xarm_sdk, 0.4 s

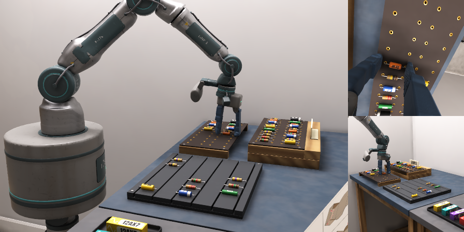R 606 32 25, -11 5 -99, -91 40 12, 56. Camera 392 -1283 394, 3 97 -23, 100 -3 -1
arm.set_servo_cartesian([605.5, 31.9, 24.8, 172.9, 0.0, -113.7])
arm.set_gripper_position(526)

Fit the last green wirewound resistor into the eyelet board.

arm.set_servo_cartesian([599.3, -3.6, 57.5, 172.9, 0.0, -113.7])
